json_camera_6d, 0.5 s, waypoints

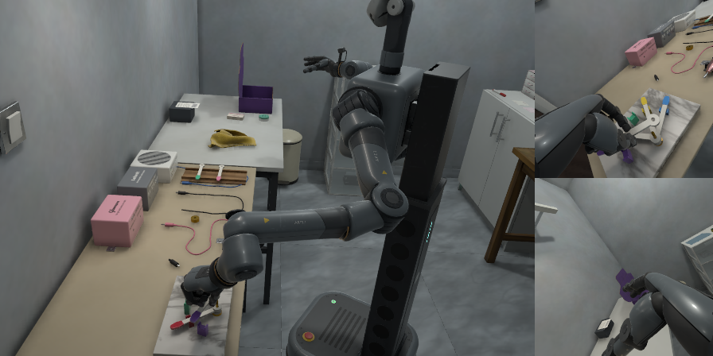R 165 -469 1846, -97 12 21, 11 -54 83, 96, tips 17 -13 122, 29 106 123, 6 107 125, -18 107 121. L -139 282 1005, 0 81 58, 93 21 -29, 0, tips 24 -37 125, 25 -61 124, 6 -36 73, -12 -33 68. Camera 818, 5 -88 -46
{"right": {"position": [0.165, -0.469, 1.846], "rotation": [-0.215, -0.833, -0.510, 0.111, -0.540, 0.834], "gripper": 0.096, "thumb": [0.017, -0.013, 0.122], "index": [0.029, 0.106, 0.123], "middle": [0.006, 0.107, 0.125], "ring": [-0.018, 0.107, 0.121]}, "left": {"position": [-0.139, 0.282, 1.005], "rotation": [0.357, -0.541, 0.761, 0.934, 0.209, -0.289], "gripper": 0.000, "thumb": [0.024, -0.037, 0.125], "index": [0.025, -0.061, 0.124], "middle": [0.006, -0.036, 0.073], "ring": [-0.012, -0.033, 0.068]}}

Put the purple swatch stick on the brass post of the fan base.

{"right": {"position": [0.165, -0.469, 1.846], "rotation": [-0.215, -0.833, -0.510, 0.112, -0.540, 0.834], "gripper": 0.096, "thumb": [0.017, -0.013, 0.122], "index": [0.029, 0.106, 0.124], "middle": [0.006, 0.107, 0.125], "ring": [-0.018, 0.107, 0.121]}, "left": {"position": [-0.139, 0.288, 0.991], "rotation": [0.356, -0.537, 0.765, 0.935, 0.205, -0.291], "gripper": 0.000, "thumb": [0.024, -0.044, 0.123], "index": [0.025, -0.054, 0.122], "middle": [0.006, -0.036, 0.074], "ring": [-0.013, -0.033, 0.069]}}
